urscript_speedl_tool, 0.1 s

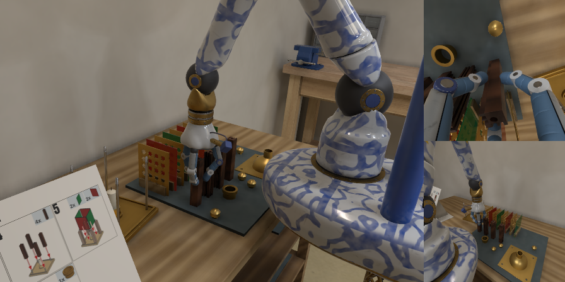R -6 452 836, 1 100 0, -97 1 -22, 21, tips 0 -19 146, 15 9 146, -16 10 146. Base. Camera 542, 2 39 92, 100 -6 0

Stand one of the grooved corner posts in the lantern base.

speedl(in_tool([0.000, 0.000, 0.000, 0.00, 0.00, 0.00]), a=5)
rq_move(244)
set_thumb([0.000, 0.000, 0.000])
set_index([0.000, 0.000, 0.000])
set_middle([0.000, 0.000, 0.000])
set_base([0.000, 0.000, 0.00])
